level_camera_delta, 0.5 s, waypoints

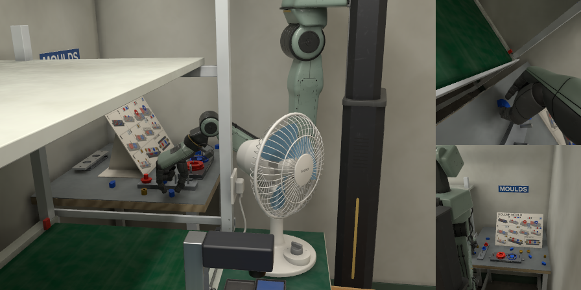R -174 543 1387, -9 98 19, -99 -6 -16, 12, tips 20 34 148, 21 77 150, 8 52 89, -13 48 79. Base. Camera 1371, -1 27 96, 100 3 0

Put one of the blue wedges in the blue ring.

R500504500500500500490t499506500i500491500m500500499r500500500
